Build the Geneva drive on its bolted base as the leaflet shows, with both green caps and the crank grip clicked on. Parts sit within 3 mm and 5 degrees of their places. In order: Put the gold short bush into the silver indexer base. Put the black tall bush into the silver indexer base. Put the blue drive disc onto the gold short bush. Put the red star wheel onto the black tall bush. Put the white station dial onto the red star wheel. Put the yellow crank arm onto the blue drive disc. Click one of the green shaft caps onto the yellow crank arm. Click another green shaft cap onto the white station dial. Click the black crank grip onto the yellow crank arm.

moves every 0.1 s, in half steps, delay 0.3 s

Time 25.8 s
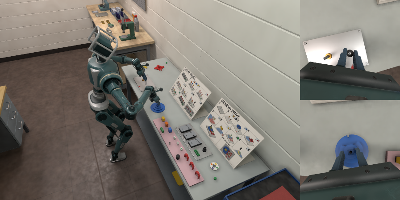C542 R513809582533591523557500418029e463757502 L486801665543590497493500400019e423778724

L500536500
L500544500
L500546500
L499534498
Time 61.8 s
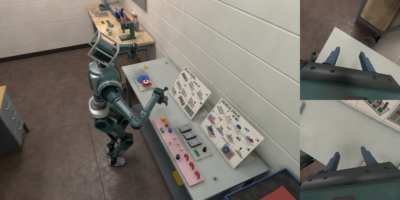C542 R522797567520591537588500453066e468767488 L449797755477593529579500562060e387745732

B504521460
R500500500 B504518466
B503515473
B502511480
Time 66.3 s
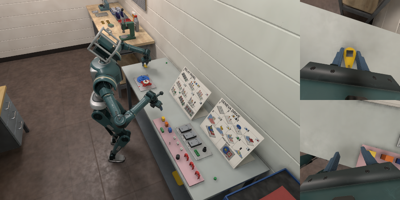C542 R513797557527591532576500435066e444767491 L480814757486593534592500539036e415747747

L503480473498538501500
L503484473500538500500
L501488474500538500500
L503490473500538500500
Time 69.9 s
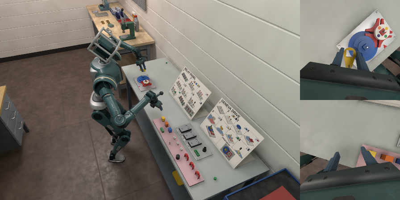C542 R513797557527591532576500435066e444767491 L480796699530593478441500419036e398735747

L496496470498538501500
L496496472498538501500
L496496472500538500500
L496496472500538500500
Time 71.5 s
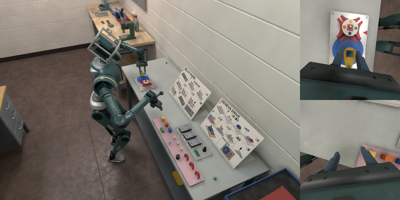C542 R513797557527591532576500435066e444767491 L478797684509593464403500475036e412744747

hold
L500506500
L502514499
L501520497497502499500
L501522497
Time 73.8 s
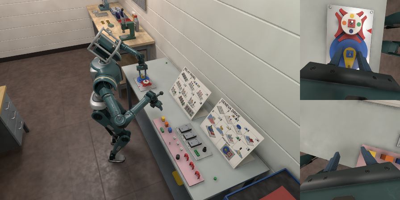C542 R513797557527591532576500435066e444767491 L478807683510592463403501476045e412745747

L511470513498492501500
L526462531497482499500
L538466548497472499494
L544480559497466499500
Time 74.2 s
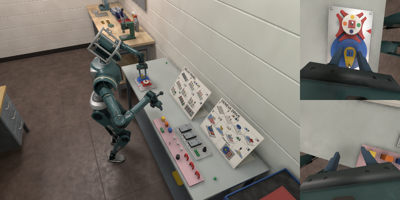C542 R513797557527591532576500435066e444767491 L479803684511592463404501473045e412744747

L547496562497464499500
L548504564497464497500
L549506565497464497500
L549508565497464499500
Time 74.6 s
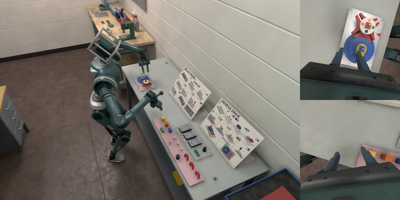C542 R513797557527591532576500435066e444767491 L488799696521591464413501451039e409742747

L548508564497464497500
L548508564499464496500
L549506565499462496500
L549506565499462496500
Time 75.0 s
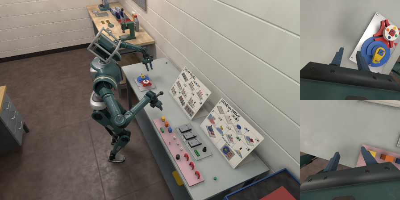C542 R513797557527591532576500435066e444767491 L499800711531590469429500429039e410743747

L549506565499464496500
L548508564499464496500e521508499
L549506565501464496500e527506497
L548506568501464496500
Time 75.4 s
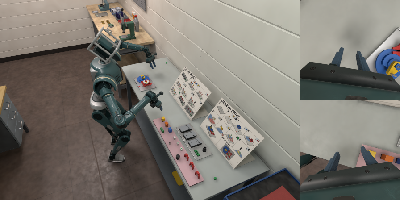C542 R513797557527591532576500435066e444767491 L510801725541588477452500412039e414746747

L547508566499462496500
L547508566501462496500
L547506566501464496500
L545506567501464496500
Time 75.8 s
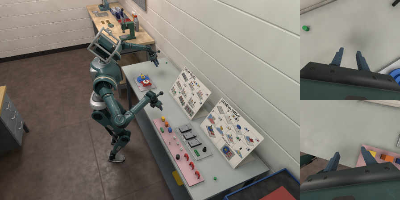C542 R513797557527591532576500435066e444767491 L521803740548587489478500402039e420748746

L545506567502464495500
L545506567502464495500
L548506568501462496500
L548506568501462496500
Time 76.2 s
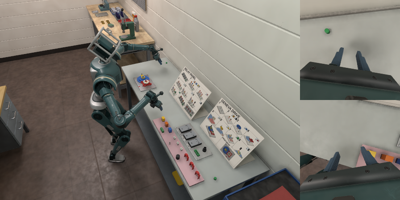C542 R513797557527591532576500435066e444767491 L531805754552585503505500400039e428752743

L544510565503464497500
L540510560503468497500
L532512548503474497500
L520512531503482497500
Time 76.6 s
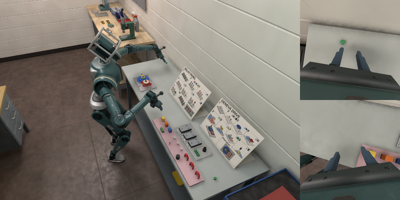C542 R513797557527591532576500435066e444767491 L541806769551584517533499406039e441755737

L510512516
L504510505502498499500
L502510499
hold
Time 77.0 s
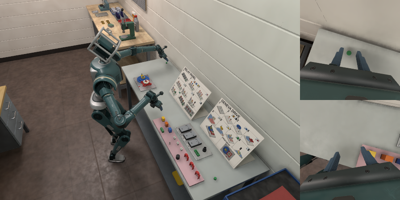C542 R513797557527591532576500435066e444767491 L546809777550583525545500411039e451756731

hold
L500502500
hold
hold
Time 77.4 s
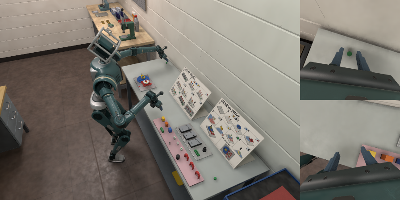C542 R513797557527591532576500435066e444767491 L546810777550583526546500411039e451757731

hold
L500506500
L501516497500500500490
L501526497
L501530497498498501490
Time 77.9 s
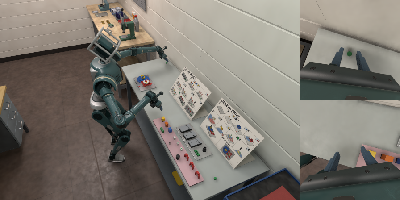C542 R513797557527591532576500435066e444767491 L546811777550583526546500411039e451757731

L501526497
L500516500
L500508500
hold
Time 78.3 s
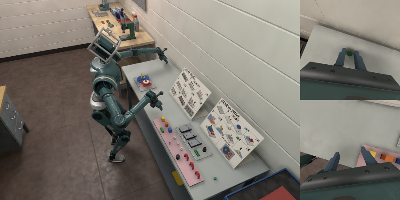C542 R513797557527591532576500435066e444767491 L546817776550583525546499411026e453759728

hold
L498500501500500500474
hold
L500500500
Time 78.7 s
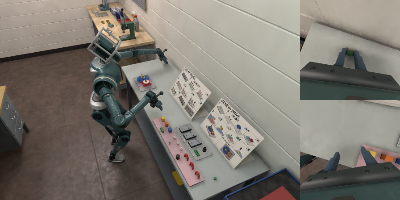C542 R513797557527591532576500435066e444767491 L547818776549583525546500411026e453760728

hold
hold
hold
L500488500
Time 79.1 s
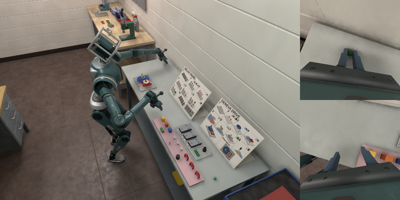C542 R513797557527591532576500435066e444767491 L546818776550583525546499411017e453760728

L497474497
L485454486
L472442474
L455444457500498500500
L443456442
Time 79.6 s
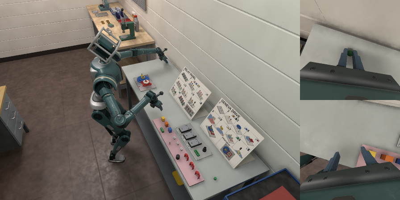C542 R513797557527591532576500435066e444767491 L546814775549583526546500411017e449758732

L433466432500498500500
L430472429
L430476429499496503500
L432476429
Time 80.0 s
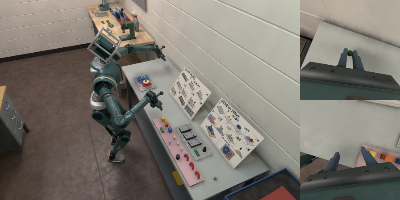C542 R513797557527591532576500435066e444767491 L535803765550583527547500412017e431752742

L431474427500498500500
L430474429500498500500
L430476429498496501500
L430476429
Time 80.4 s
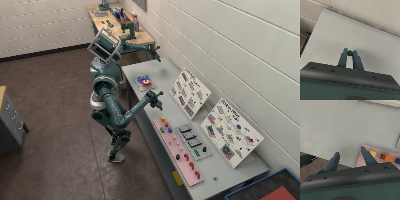C542 R513797557527591532576500435066e444767491 L520797749549583528549500413017e418746746

L436478434498498501500
L443480442500498500500
L459486457501498502500
L476492475
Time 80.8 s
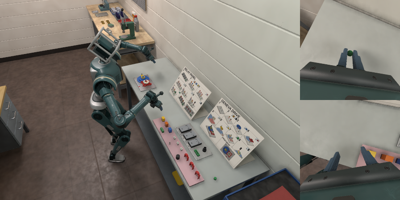C542 R513797557527591532576500435066e444767491 L504792734549583529551500414017e408741748

L489496487
hold
hold
hold
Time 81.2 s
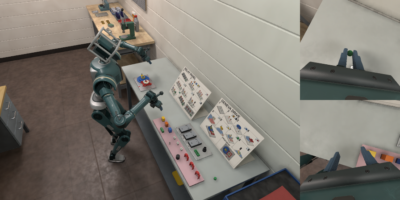C542 R513797557527591532576500435066e444767491 L496789726548583529552501414017e406740748

B500499501
B501496503
L500500500 B501492505
B502488508
B503484511
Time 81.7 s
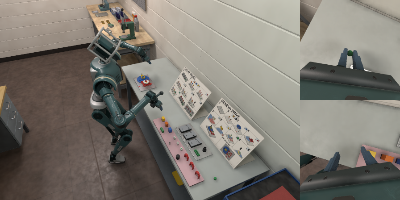C542 R513797557527591532576500436066e445767491 L496789725547583529552500415017e405740747

B504481514
B505477516
B505474518
B506471520
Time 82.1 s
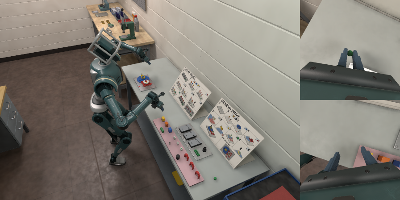C542 R517797554526591533578500438066e450767486 L494789722547583531555500416017e402740741

B506469522
B507466524
B507464525
B507463526
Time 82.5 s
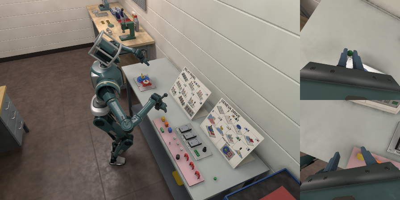C542 R523797549524591534582500443066e461767477 L490789715545583534560500420017e398740729

B507463526
B508463526
B508463526
B508464526
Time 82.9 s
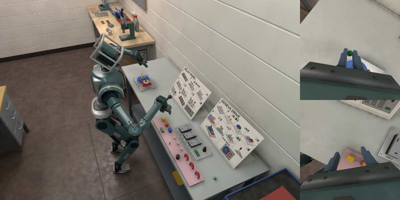C542 R531797544521591536586500450066e475767467 L485789706542583537566500425017e392740712

B507465525
B507467524
B506468522
B506471521
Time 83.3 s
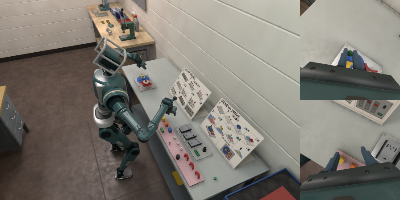C542 R541797539518591538590500456066e490767458 L482789697539583540572500430017e389740696

B505474518
B505477516
B504480514
B503484512
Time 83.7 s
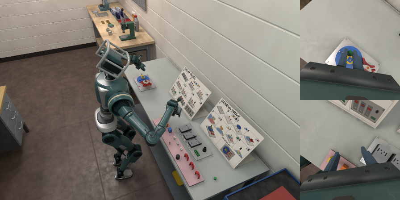C542 R548797535516591539593500462066e503767452 L479789690536583543576500435017e386740683

B502488509
B501492505
B500496502
hold
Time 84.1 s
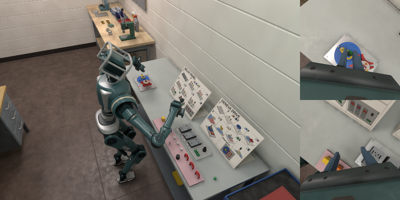C542 R553797534514591539594500466066e511767448 L478789686534583544578500438017e385740675

hold
hold
hold
L494502506
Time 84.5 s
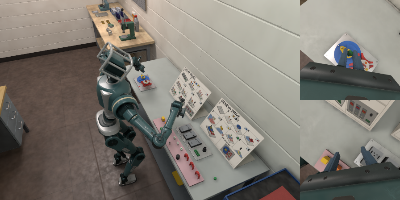C542 R553797533514591539594500466066e511767448 L478789685534583544579500438017e385740674

L486504515
L478510529
L477516531
L499516504
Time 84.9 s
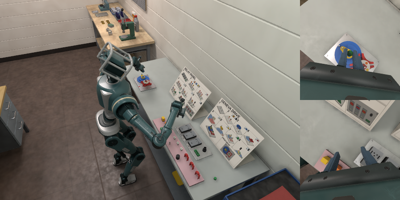C542 R553797533514591539594500466066e511767448 L477789687534583544578500438017e384739673

L525516474
L528516471
L515516484
L504514492
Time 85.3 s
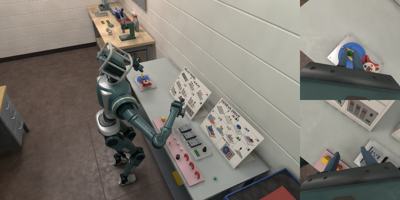C542 R553797533514591539594500466066e511767448 L477793688534583544578500438017e384739673

L499512498
L500508500
hold
L500502500
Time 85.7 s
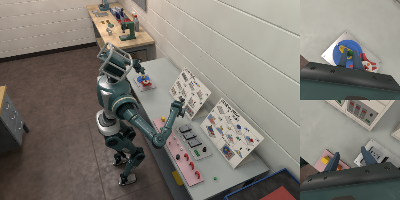C542 R553797533514591539594500466066e511767448 L478796685534583544578500438017e386741674

hold
hold
hold
L500506500
L500512500
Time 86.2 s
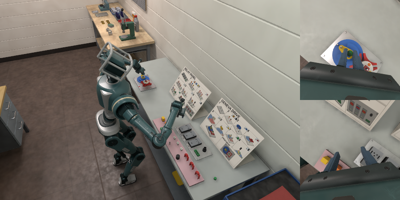C542 R553797533514591539594500466066e511767448 L478796686534583544579500438017e386741674

L501516497
L501516497
L499514498
L500512500
L500510500
